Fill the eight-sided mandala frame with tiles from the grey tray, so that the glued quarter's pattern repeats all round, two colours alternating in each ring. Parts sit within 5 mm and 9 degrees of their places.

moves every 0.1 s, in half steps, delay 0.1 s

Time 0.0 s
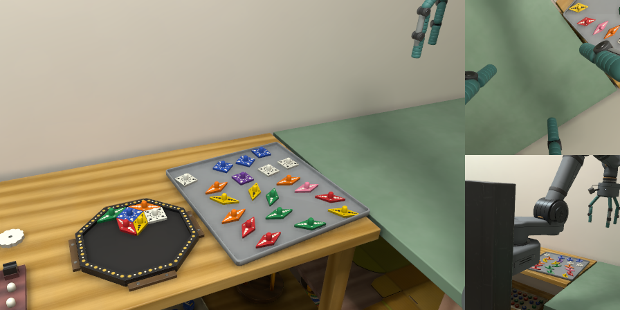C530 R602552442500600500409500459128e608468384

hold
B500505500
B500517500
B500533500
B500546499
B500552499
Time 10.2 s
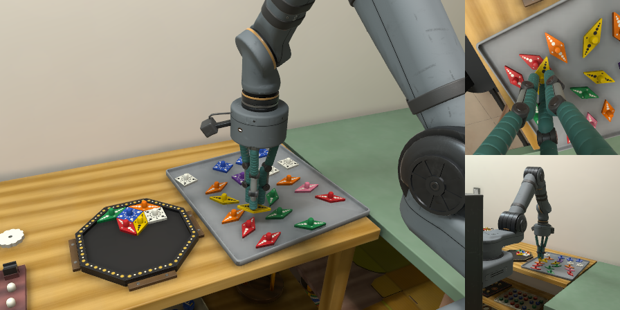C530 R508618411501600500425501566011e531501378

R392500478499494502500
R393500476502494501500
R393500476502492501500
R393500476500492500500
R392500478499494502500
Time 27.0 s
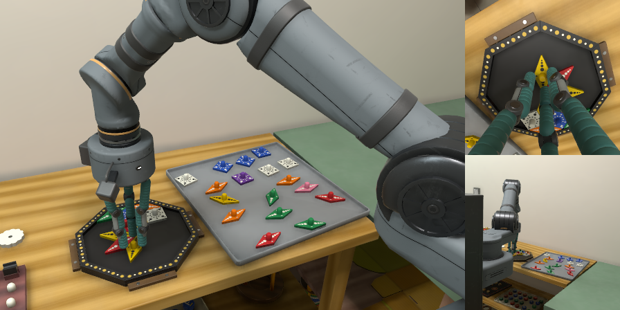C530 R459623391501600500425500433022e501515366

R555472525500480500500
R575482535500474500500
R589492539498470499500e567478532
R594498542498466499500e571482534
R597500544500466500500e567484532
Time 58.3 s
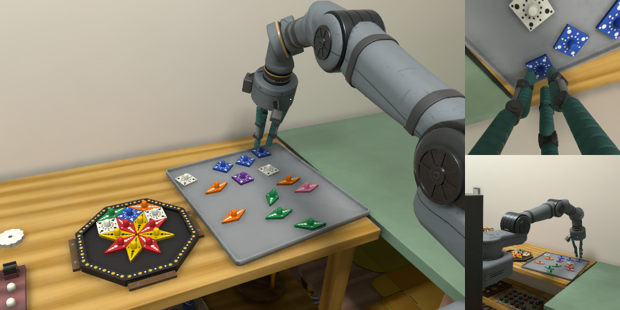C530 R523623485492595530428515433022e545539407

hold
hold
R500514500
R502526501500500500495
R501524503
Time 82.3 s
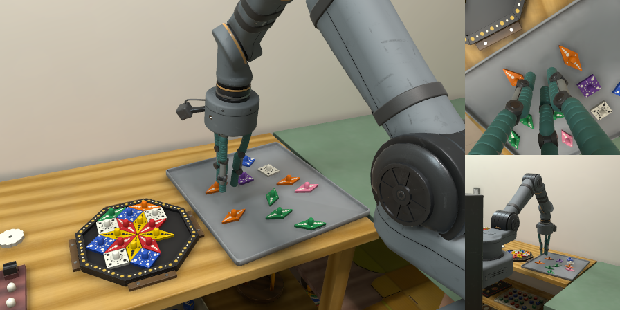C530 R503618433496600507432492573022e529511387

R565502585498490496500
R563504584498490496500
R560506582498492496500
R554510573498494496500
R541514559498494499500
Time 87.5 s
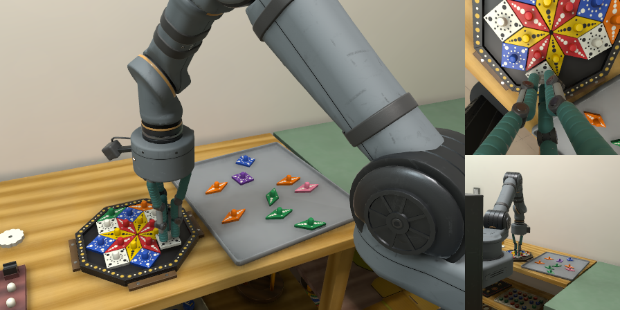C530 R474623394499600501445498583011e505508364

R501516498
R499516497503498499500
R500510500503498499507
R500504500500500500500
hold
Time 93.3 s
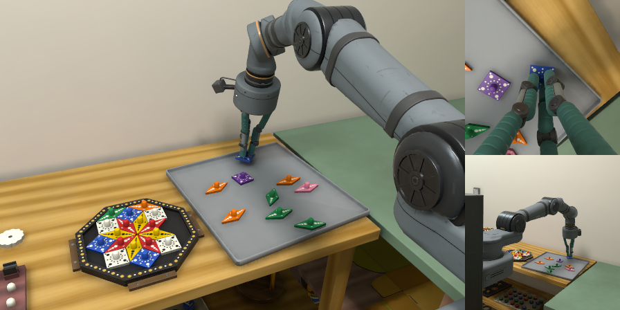C530 R511621471491598519458479588011e535532402

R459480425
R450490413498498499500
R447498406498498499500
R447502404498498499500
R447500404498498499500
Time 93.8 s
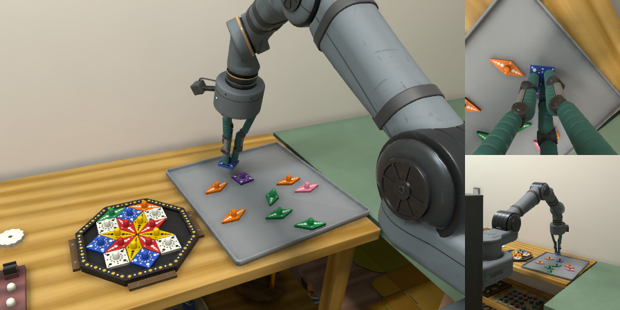C530 R498618450490598520456478587012e525514387

R447500404498496499500
R447502404498496499505
R449502405498498499504
R449504407
R450506410497498501500
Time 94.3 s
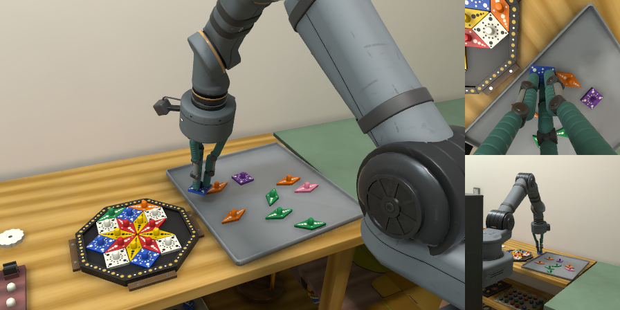C530 R484618424490598519454478586011e515506371

R455512420
R463516437500498500500
R478518460500498500500
R489518479
R497514493
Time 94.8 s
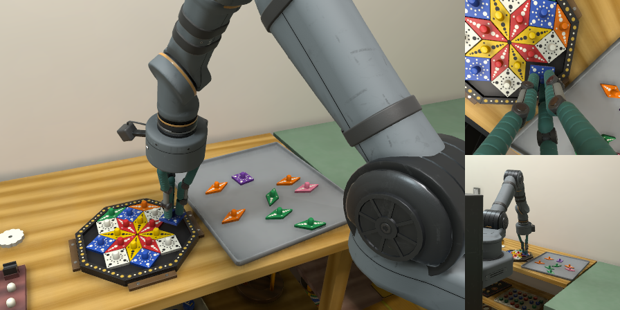C530 R474622407490598519452479585011e507505363

R500510500
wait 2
R500500500
hold
R500502500
R500508500500498500500
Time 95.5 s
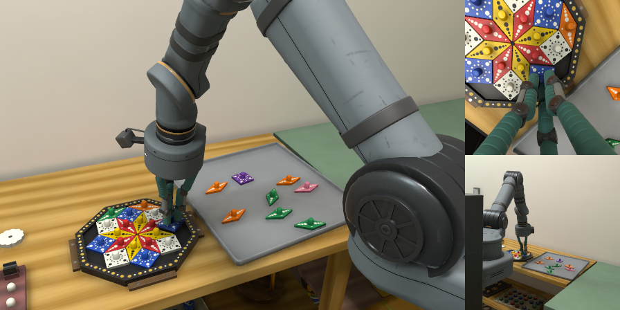C530 R474624406490598518452479585011e507506364

R500512500500496500500
R500514500
R499510502500500500510
R499504502500500500507
hold
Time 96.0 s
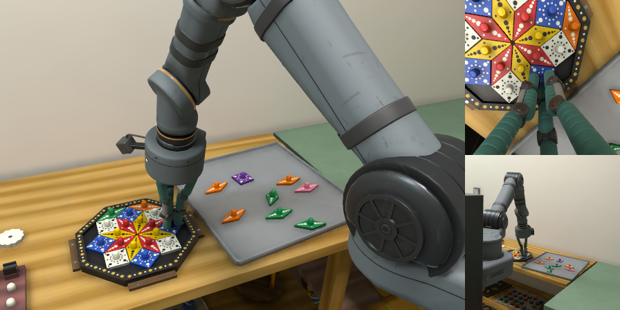C530 R474626407489598518451479585013e506508365

hold
hold
hold
R501494498500500500504
R500486500
R502478504
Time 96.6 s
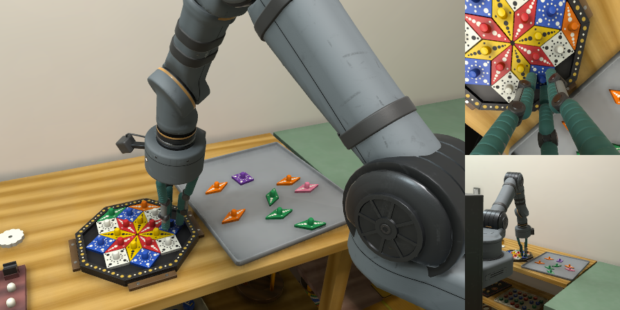C530 R474625406489598518451479584022e506507365

R508472514498498499500
R519472533496492495500
R530474554495486492500
R541484575492482490500
R548494589490478489500
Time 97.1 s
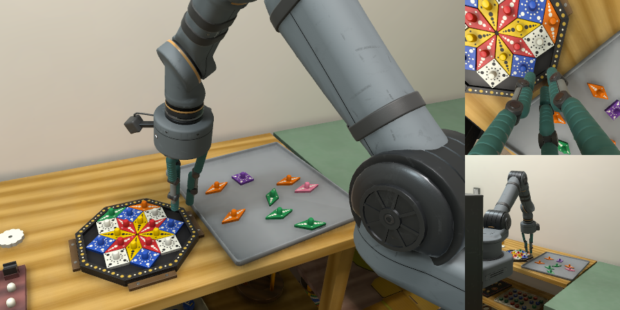C530 R480618418493599514442485580022e513507372

R554502595489476491500
R552506591491478492500
R545510580493480493500
R534514563494484494500
R521516541497490498500
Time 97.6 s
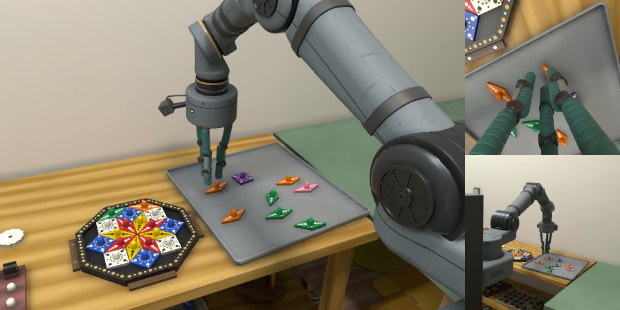C530 R493620440500600503427497568022e520523390

R511516521500494500500
R503510507
R499506502
R499504502
hold
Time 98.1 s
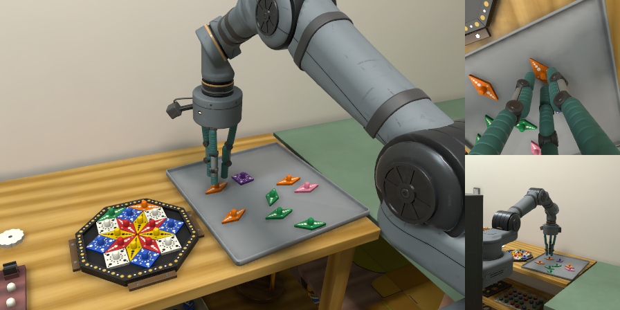C530 R494623443500600503425498566022e521526392

hold
hold
R502512501
R502522501
R502522501
R502512501500500500487
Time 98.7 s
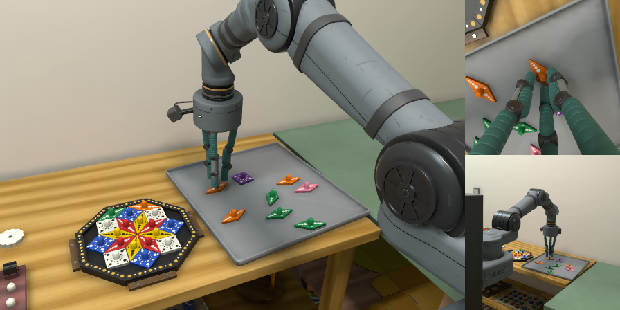C530 R495626443500600503425498566022e521528393

R500506500
R500504500
hold
hold
R500494500
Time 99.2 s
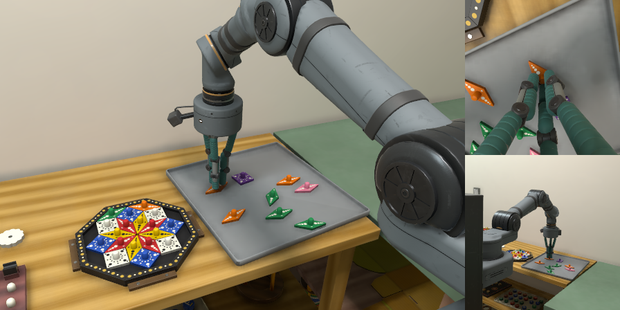C530 R495627443500600503425497566011e521528393

R498486499500500500497
R495474497500498500500
R489468491500496500500
R472466480500488500500
R454472464498480499500
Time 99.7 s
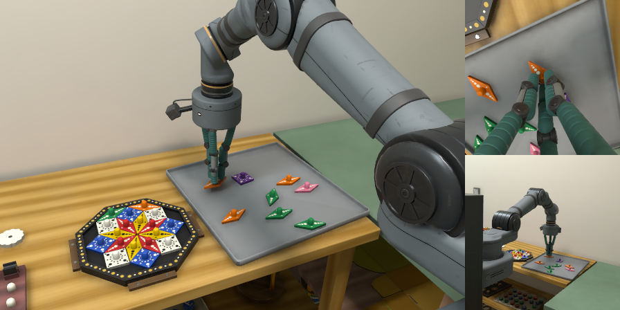C530 R493622442499600503424497565011e520524391

R434480450500474500500
R423490443500470500500
R417496440500466500500
R419500438498466499500
R420502439500466500500
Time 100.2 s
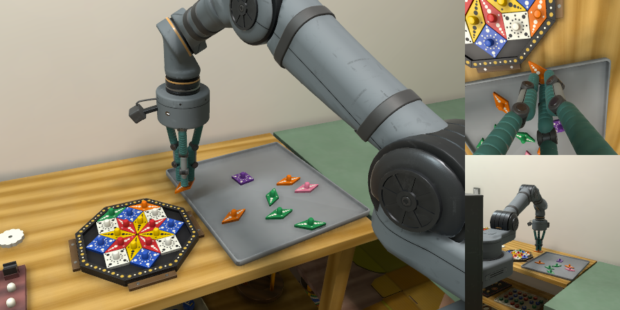C530 R474618427499600503409498541011e508523382

R419500438499466502500
R417500440499466502500
R417502440499466502500
R417504440499468502500
R421506442500468500500
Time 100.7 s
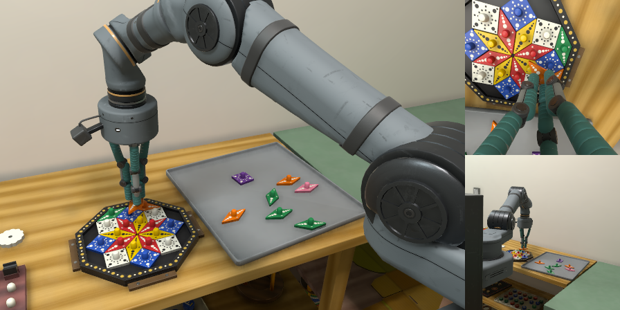C530 R451618411498600501401497510011e495529372

R431512448502472501500
R444516458501478503500
R465516476499486502500
R485518491500492500500
R495514497
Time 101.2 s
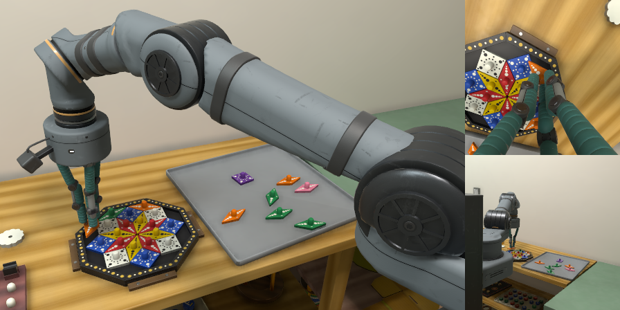C530 R437622400497600501401497489011e487539366

R498508499
R499504502
hold
hold
hold
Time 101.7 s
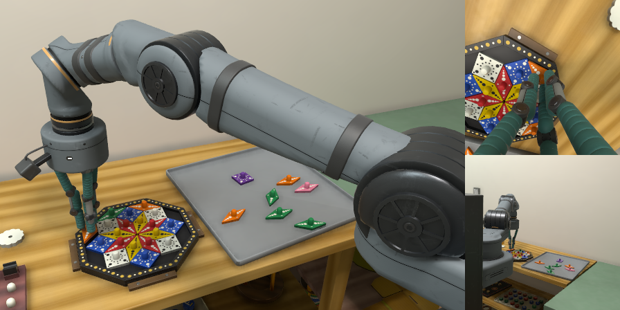C530 R436624400497600501401497488011e486540366

R500508500
R500516500500502500500
R500516500
R500510500500500500507
hold
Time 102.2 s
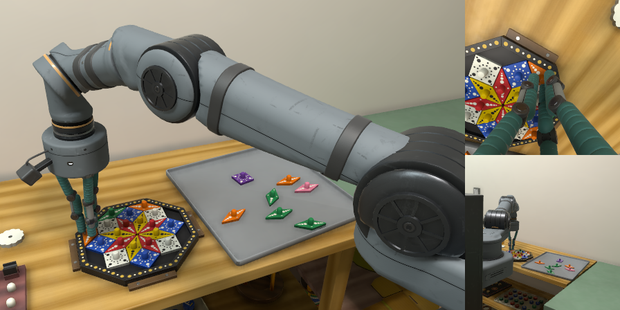C530 R436626400497600501401497489012e486541366

hold
hold
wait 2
R500494500500500500504
R502486501
R506478501
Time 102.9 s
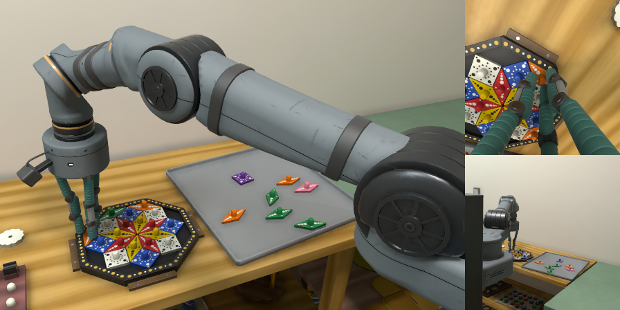C530 R436626400497600501401497489022e486540366

R514470504
R532470513
R555474522
R577482531
R591490535
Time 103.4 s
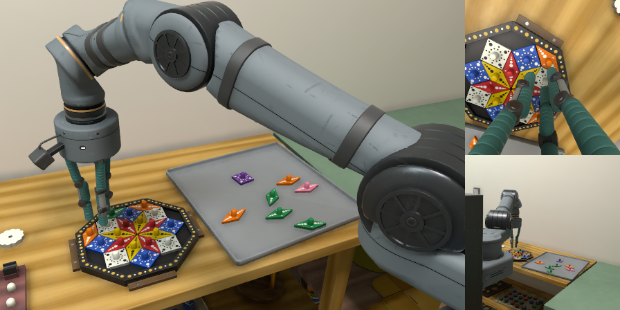C530 R445619403497600502401497489022e495526369

R596498538499500497500
R596500536
R596500538
R596500538
R596502538
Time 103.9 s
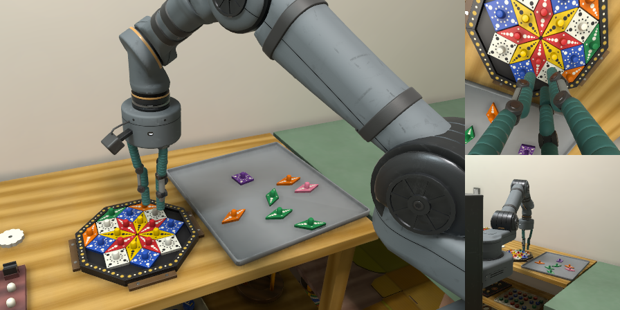C530 R471618414497600502401498489022e511514377

R596500538498500496500
R594500537
R596500538
R596500538
R596500538
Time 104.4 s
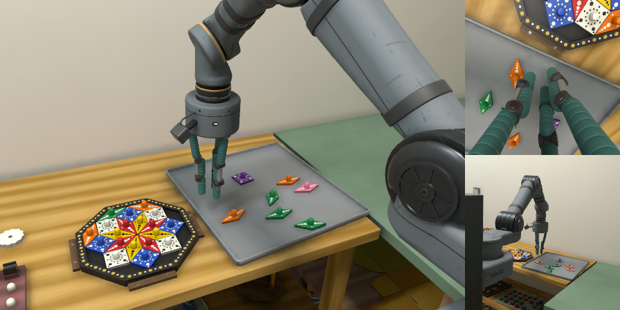C530 R498618424499600501401499489022e528509384

R594504537
R591508535499500497500
R580512531
R562514525
R541516518
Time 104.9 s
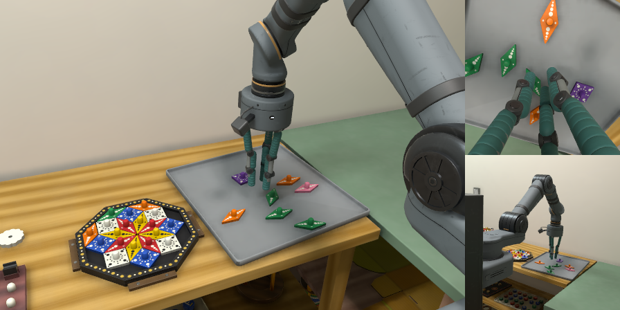C530 R522620433499600500401499489022e541509391

R520516510
R505512503
R500508500
R500504500
hold
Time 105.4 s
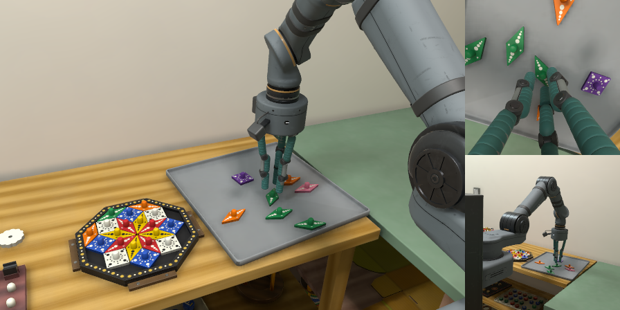C530 R526623435500600500401500489022e543511393

hold
hold
R499512502
R499522502
R499520502
